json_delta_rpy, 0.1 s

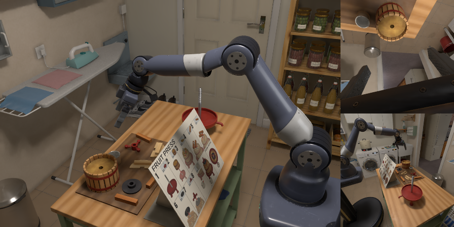R 731 43 340, 44 25 -86, -49 87 0, 110. Base. Camera 153 854 942, 35 -78 -52, -92 -39 -3

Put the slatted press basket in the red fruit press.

{"arm": {"position": {"x": -0.4, "y": 0.2, "z": 1.0}}, "base": {"forward": 4.2, "left": 15.2, "turn_left": -0.4}}
